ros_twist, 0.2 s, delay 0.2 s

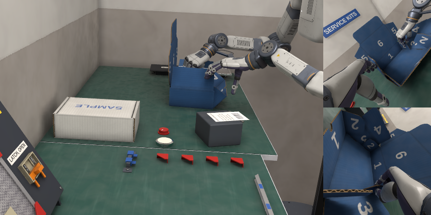R 530 -216 50, 39 -3 -92, 56 80 21, 0, tips 9 44 121, 17 52 126, 6 45 63, -10 43 56, -22 42 51. L 422 66 119, 35 -18 -92, -82 41 -39, 94, tips 15 7 124, 21 -103 125, 4 -101 125, -13 -102 122, -28 -101 104. Camera 615 1524 520, 2 -94 -33, -100 -3 5

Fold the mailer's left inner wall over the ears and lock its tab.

right_twist: {linear: {x: 0.000, y: 0.000, z: 0.000}, angular: {x: 0.00, y: 0.00, z: 0.00}}
right_gripper: {position: 0.000}
right_thumb: {thumb_x: 0.000, thumb_y: 0.000, thumb_z: 0.000}
right_index: {index_x: 0.000, index_y: 0.000, index_z: 0.000}
right_middle: {middle_x: 0.000, middle_y: 0.000, middle_z: 0.000}
right_ring: {ring_x: 0.000, ring_y: 0.000, ring_z: 0.000}
right_little: {little_x: 0.000, little_y: 0.000, little_z: 0.000}
left_twist: {linear: {x: 0.000, y: -0.068, z: -0.062}, angular: {x: -0.18, y: -0.53, z: 0.28}}
left_gripper: {position: 0.096}
left_thumb: {thumb_x: 0.000, thumb_y: 0.000, thumb_z: 0.000}
left_index: {index_x: 0.000, index_y: 0.017, index_z: 0.007}
left_middle: {middle_x: 0.000, middle_y: 0.000, middle_z: 0.000}
left_ring: {ring_x: 0.000, ring_y: 0.000, ring_z: 0.000}
left_little: {little_x: 0.000, little_y: 0.000, little_z: 0.000}
